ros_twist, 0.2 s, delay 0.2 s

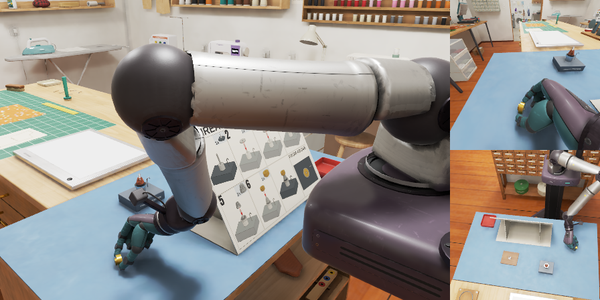R 542 197 20, 21 55 -81, 93 -36 0, 18, tips 16 24 124, 16 69 125, 6 44 74, -10 41 66, -21 39 59. Base. Camera -49 541 546, 60 -70 -39, -76 -65 -1

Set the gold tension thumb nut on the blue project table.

twist: {linear: {x: -0.001, y: 0.002, z: -0.002}, angular: {x: 0.00, y: 0.00, z: 0.00}}
gripper: {position: 0.011}
thumb: {thumb_x: 0.003, thumb_y: 0.014, thumb_z: -0.003}
index: {index_x: 0.005, index_y: -0.013, index_z: 0.001}
middle: {middle_x: 0.000, middle_y: 0.000, middle_z: 0.000}
ring: {ring_x: 0.000, ring_y: 0.000, ring_z: 0.000}
little: {little_x: 0.000, little_y: 0.000, little_z: 0.000}
cmd_vel: {linear: {x: 0.000, y: 0.000}, angular: {z: 0.00}}
